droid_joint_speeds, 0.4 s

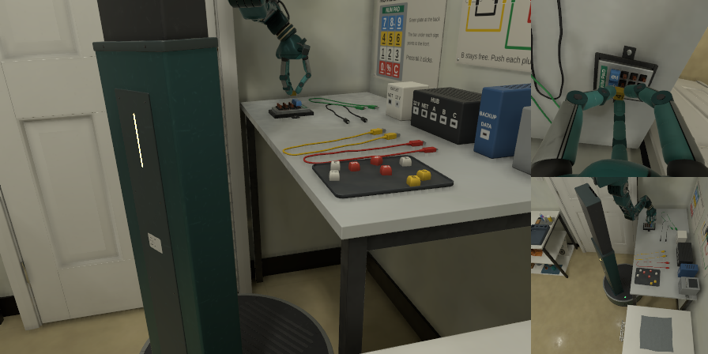R joints -33 17 70 -40 -86 -91, 452 154 79, 0 0 -100, -58 81 0, 15, tips 0 -15 152, 15 8 152, -13 8 152. Torso joints 837. Base. Camera -521 -652 269, 67 65 -36, 68 -73 -4

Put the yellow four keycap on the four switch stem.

[-0.07, 0.09, -0.25, -0.02, 0.16, 0.07, 1.00, 0.000, 0.000, 0.000, 0.000, 0.000, 0.000, 0.000, 0.000, 0.000, 0.000, 0.000, 0.000, 0.000]
